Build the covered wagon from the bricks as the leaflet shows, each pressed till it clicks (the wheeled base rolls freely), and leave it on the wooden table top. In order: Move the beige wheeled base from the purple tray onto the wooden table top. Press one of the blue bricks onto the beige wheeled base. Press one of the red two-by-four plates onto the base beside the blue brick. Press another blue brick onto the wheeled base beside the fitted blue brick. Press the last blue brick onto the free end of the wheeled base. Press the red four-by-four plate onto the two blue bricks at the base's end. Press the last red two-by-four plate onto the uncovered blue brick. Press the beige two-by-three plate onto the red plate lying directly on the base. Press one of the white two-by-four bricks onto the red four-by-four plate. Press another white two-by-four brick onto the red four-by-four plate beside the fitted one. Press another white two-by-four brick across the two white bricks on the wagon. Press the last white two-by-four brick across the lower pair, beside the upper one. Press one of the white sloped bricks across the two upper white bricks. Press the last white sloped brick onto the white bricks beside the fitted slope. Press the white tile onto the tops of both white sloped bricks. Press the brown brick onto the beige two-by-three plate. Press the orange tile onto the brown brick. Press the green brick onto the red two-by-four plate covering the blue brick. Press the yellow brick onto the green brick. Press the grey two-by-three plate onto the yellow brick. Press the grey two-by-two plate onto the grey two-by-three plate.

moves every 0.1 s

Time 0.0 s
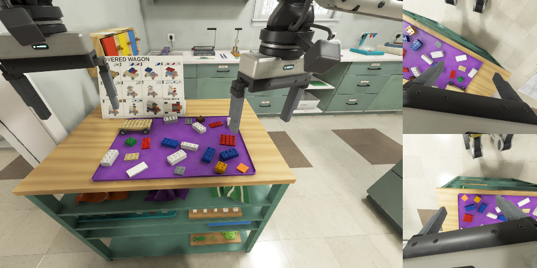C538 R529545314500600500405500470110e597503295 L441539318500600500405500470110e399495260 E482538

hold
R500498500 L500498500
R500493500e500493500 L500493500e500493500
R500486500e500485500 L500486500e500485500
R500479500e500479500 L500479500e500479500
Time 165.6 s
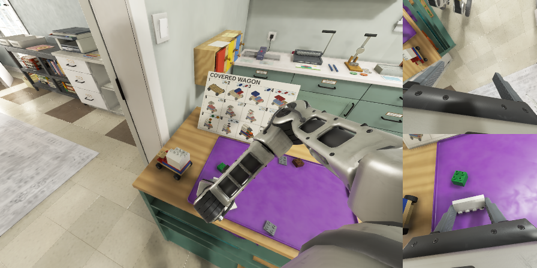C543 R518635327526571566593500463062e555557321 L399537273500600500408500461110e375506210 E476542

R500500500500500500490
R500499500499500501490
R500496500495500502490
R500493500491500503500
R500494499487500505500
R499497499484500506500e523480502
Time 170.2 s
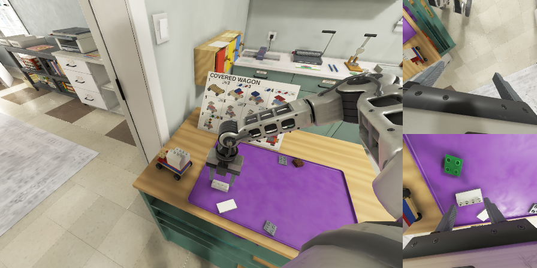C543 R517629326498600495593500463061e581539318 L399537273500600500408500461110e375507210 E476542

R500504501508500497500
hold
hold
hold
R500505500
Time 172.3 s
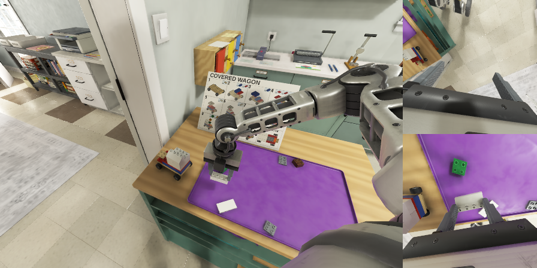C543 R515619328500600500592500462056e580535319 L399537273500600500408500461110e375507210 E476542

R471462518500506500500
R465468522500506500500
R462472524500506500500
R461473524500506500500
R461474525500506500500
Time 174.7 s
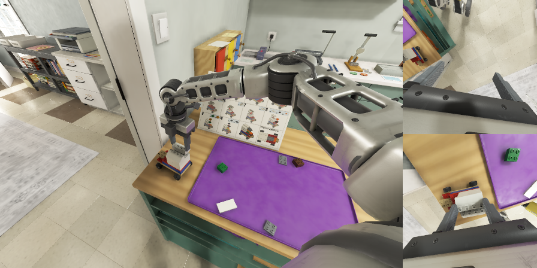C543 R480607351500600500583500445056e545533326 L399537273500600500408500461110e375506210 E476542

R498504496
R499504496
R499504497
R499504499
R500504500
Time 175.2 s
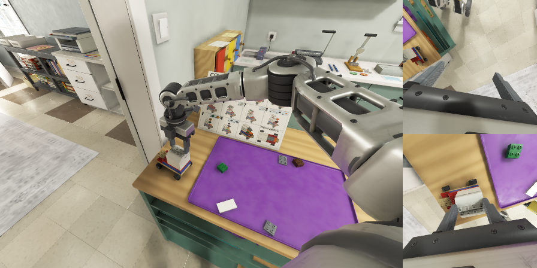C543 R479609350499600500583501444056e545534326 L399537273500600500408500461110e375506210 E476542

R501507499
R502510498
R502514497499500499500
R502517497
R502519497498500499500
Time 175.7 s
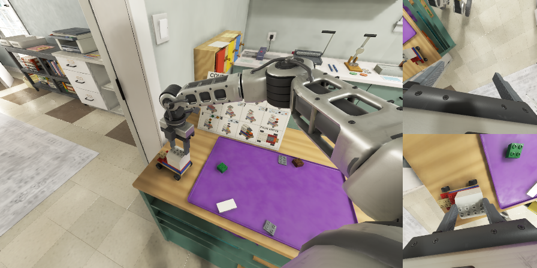C543 R479610350500600500583500444056e544535327 L399537273500600500408500461110e375507211 E476542

R503521496
hold
hold
R503522496
hold
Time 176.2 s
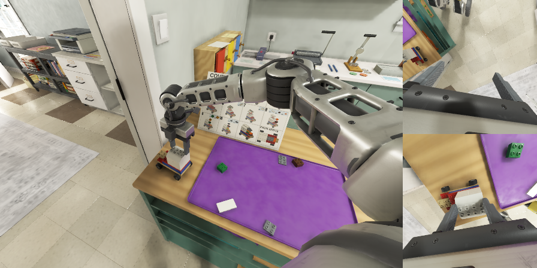C542 R479610350499600500583500444056e544535327 L399537273500600500408500461110e374507211 E476542

hold
R502511498500499499500
R500503500500499500511
R499501501
R500500500501500500500
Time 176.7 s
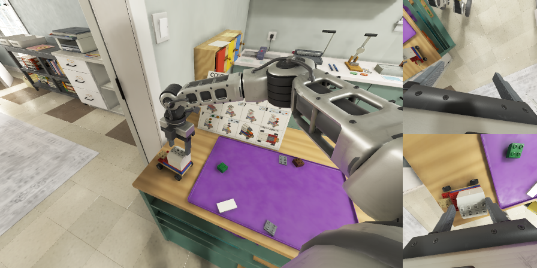C543 R479610350499600500583500444067e545534326 L399536273500600500408500461110e375506210 E476542

hold
R500498500
R500487501
R502475498500499500505
R512474489500494500500
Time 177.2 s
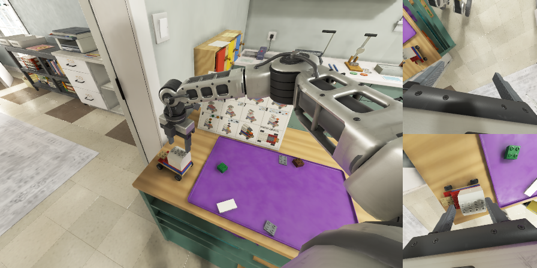C543 R480605349499600501583501444072e546532326 L399536273500600500408500461110e375506210 E476542

R522481479499489500500
R529493474499485500500
R531503471500482500500
R532511470500482499500
R531513471500482499500
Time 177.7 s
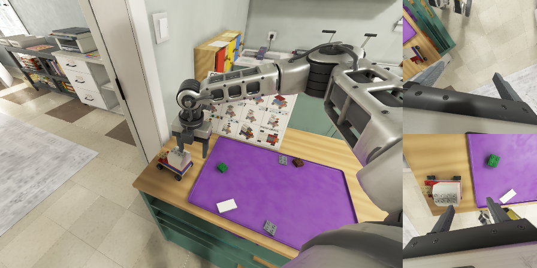C543 R494602336499600501595501469072e563529325 L399537273500600500408500461110e375506210 E476542

R531514471499482500500e528501493
R531514471499482500500
R531514471500482500500
R531515471500481499500
R530517472499481499500
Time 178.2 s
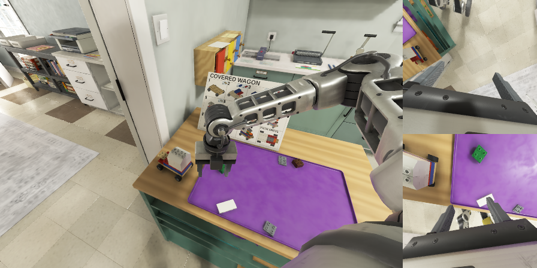C543 R508609321499600501600501499072e578531320 L399538273500600500408500461110e375507210 E476542

R528522474499483500500
R523529479500486500500
R517534484500489500500
R509532491500494499500e497512501
R504527497500498499500
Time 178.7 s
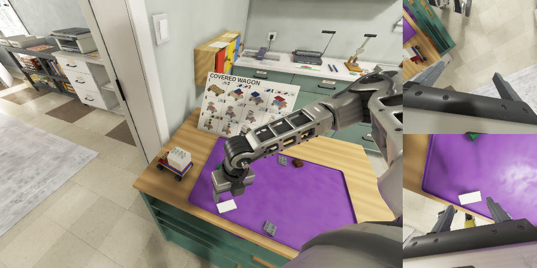C543 R521625309500600500597500526072e585538316 L399537273500600500408500461110e375507210 E476542

R500515500
R500505500
hold
hold
hold
R498505502500500501504
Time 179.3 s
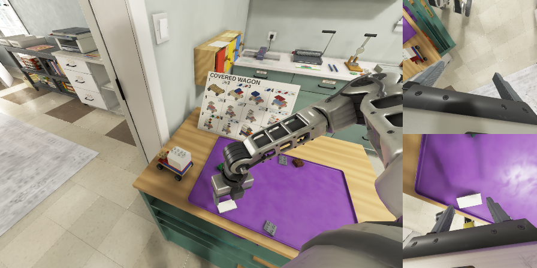C543 R521629309500600500596500527072e584539317 L399537273500600500408500461110e375507210 E476542

R497512503
R498520502
R499523500
R500516499
R500507500
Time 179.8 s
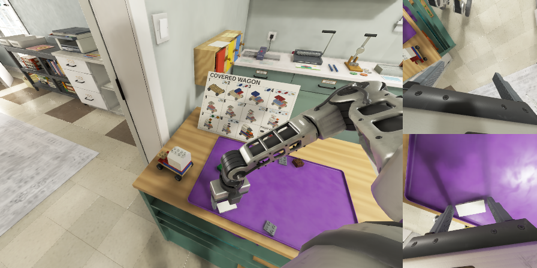C543 R520637310500600500596500527076e581544317 L399537273500600500408500461110e375507210 E476542

hold
hold
R500500500500500500460
R500500500500500500460
R500500500500500500460
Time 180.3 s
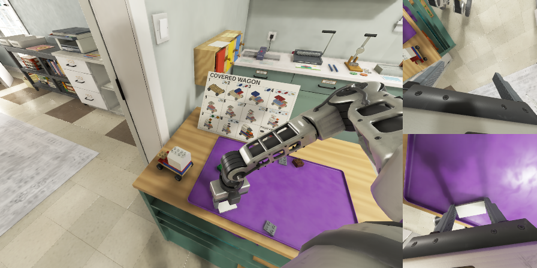C543 R520638310499600500596500527062e581544317 L399537273500600500408500461110e375507210 E476542

R500500500500500500490
R500498500500500500490
R500486500500500500490
R500472500e506484499
R500459500e509477498
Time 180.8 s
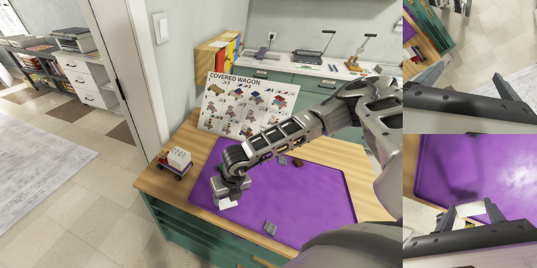C543 R520630310499600500596501527062e582541317 L399537273500600500408500461110e375507210 E476542

R499452501499501499500
R492453507499505499500
R484459515500510500500
R476470522500514500500
R471480526500517500500
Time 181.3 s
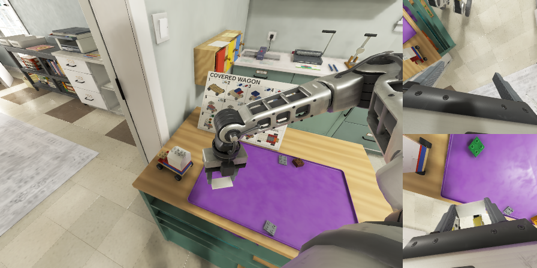C543 R512608317500600500599500510062e582530318 L399536273500600500408500461110e375506210 E476542

R468488528500519500500
R468491529500519500500e468494512
R468493529500519500500
R467493530500518500500
R468494529500518500500
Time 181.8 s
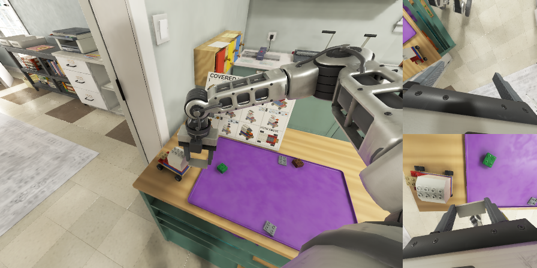C543 R497605332500600499598500479062e566529324 L399537273500600500408500461110e375507210 E476542

R468494529501518500500
R469496528501519500500
R470499527501518500500
R476505522500515501500
R483510516500511501500
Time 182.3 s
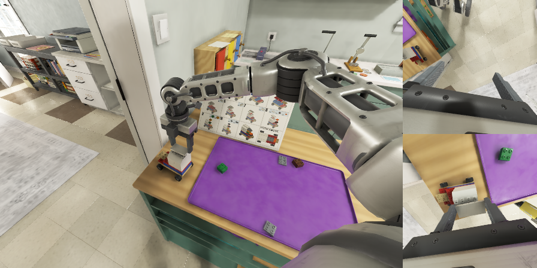C543 R481605347500600499585500447062e549531326 L399537273500600500408500461110e375507210 E476542

R492511509501506500500
R497509503
R499505500
hold
hold
R502502500500499501500
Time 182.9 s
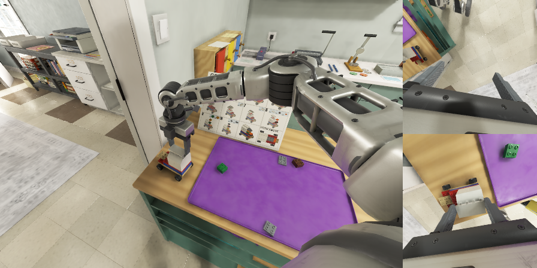C543 R479608348500600500583500444062e545534326 L399537273500600500408500461110e375507210 E476542

R502503500
R502504500
R501504500
R500504500
R500504500
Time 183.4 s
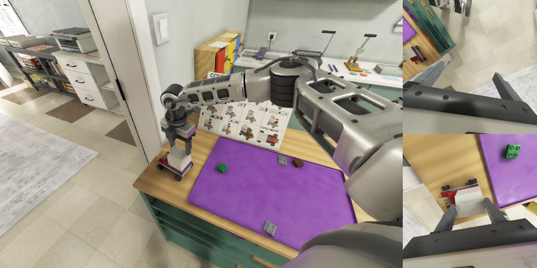C543 R480609348499600500583501445062e546534326 L399537273500600500408500461110e375507210 E476542

R501507499
R501511498
R502516497499500499500
R503521496
R504524495
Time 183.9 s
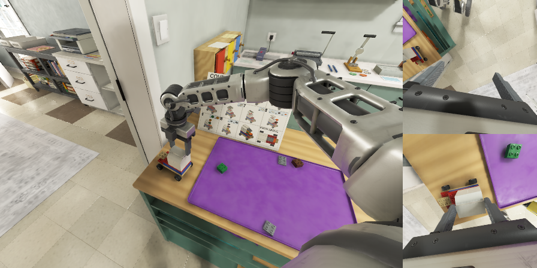C542 R479610349499600500583501445062e546535327 L399537273500600500408500461110e374507211 E476542

R504525495498499498500
hold
R503524495
hold
hold
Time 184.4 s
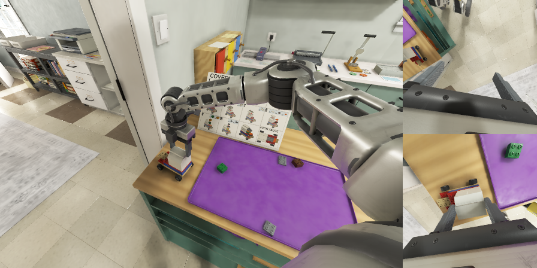C543 R480611349499600500584501445063e545536327 L399537273500600500408500461110e374507210 E476542

hold
hold
hold
hold
hold
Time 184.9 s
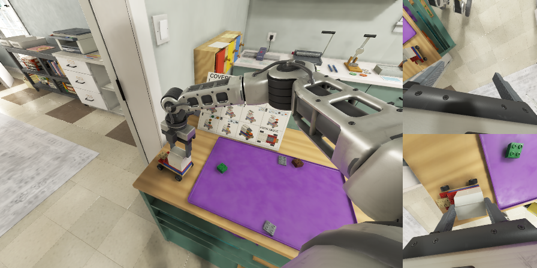C543 R480612349499600500584501445063e545536327 L399537273500600500408500461110e374507211 E476542

R502507498499500499500
R501500500500500500511
R499498501
R499497501
hold
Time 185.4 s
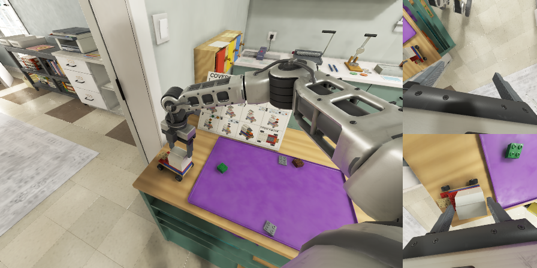C543 R480611348499600501584501445074e546535326 L399537273500600500408500461110e375507210 E476542

R500498500
R500492500
R499485500
R497488497
R496496494
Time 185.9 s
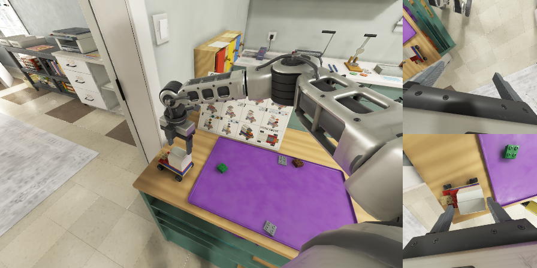C543 R479607348499600501584501445074e546533326 L399537273500600500408500461110e375507210 E476542

R496500495
hold
hold
R501501500500500500463
hold
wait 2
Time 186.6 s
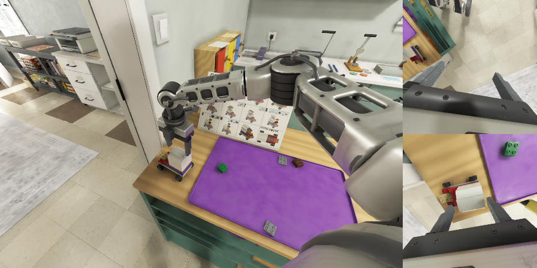C543 R479607347499600501584501445074e546533326 L399537273500600500408500461110e375507210 E476542

hold
hold
hold
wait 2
R499503500
R500507499
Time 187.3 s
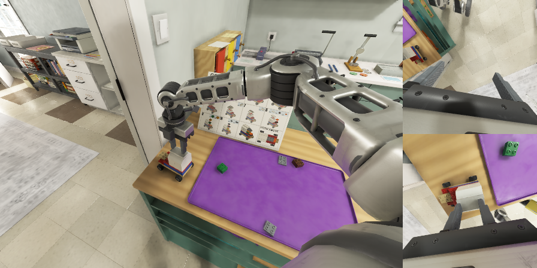C543 R479607347499600500584501445037e546533326 L399537273500600500408500461110e375507210 E476542

R501511498
R502513498499500500500
R503517497498500499500e496506500
R503520497498500498500
R503521497
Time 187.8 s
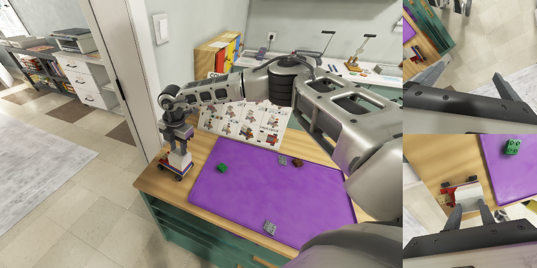C542 R478609347499600500584500445037e545534327 L399537273500600500408500461110e374507211 E476542

hold
hold
R502511499499500500500
R501500500500500500503
R504487501
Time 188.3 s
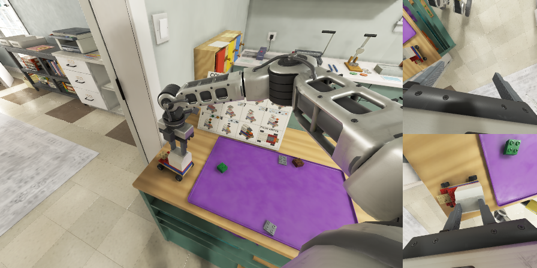C543 R479609346500600500584500445040e545533326 L399537273500600500408500461110e375507210 E476542

R512476502501498501500
R530480502500495501500
R547492503500492500500
R555504503500491500500
R556509503500490500500
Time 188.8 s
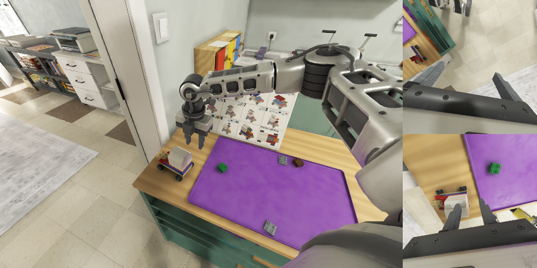C543 R493602347499600501588501452040e563529325 L399536273500600500408500461110e375506210 E476542

R555513503499490499500
R555513503500490499500e543500484
R555513503500490500500
R555512503500490500500
R556513503500490499500
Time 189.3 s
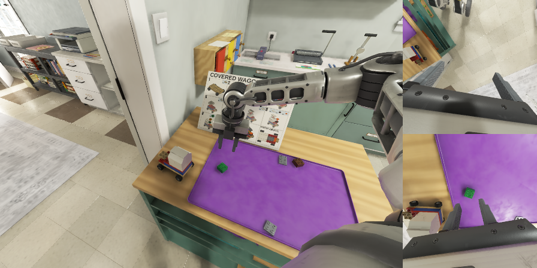C543 R526609348499600500596501471040e587531315 L399536273500600500408500461110e375506210 E476542

R555513503500490500500
R555513503500491500500
R556513503500491499500
R555513503500490499500
R555513503500490500500
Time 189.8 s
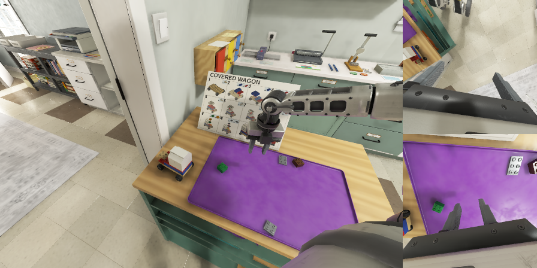C543 R556616349500600500599501489040e603533301 L399536273500600500408500461110e375506210 E476542

R555513503500490500500
R555513504500490500500
R555513504500490499500
R555513503500490499500
R554514503500490500500
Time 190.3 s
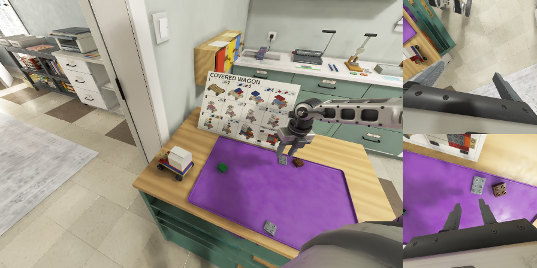C543 R586623350500600500600500507040e611534291 L399536273500600500408500461110e375506210 E476542

R551515503500490500500
R540515503500491500500
R527514502500493499500
R513509501
hold
